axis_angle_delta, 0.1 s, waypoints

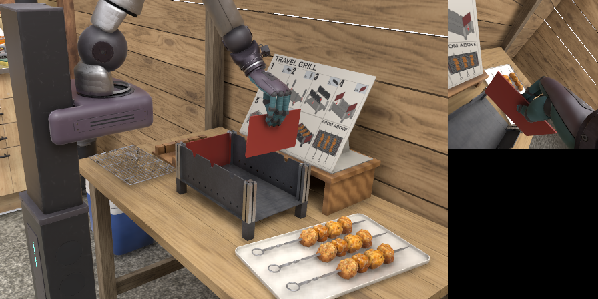R 429 -224 302, -3 -7 -100, 30 -95 6, 0, tips 16 40 124, 21 53 126, 5 49 125, -12 46 121, -28 49 109. Base. Camera -404 -1077 686, 57 73 -37, 79 -61 2

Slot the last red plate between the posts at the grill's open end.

position: -0.4 -3.1 -1.5; rotation: -0.12 -0.04 -0.99 4.7; thumb: 0.2 3.6 -2.0; index: -0.2 -2.4 -1.2; middle: 0.0 -1.1 -0.7; ring: 0.1 -0.3 -0.1; little: 0.0 0.0 0.0
base: 0.0 0.0 0.0
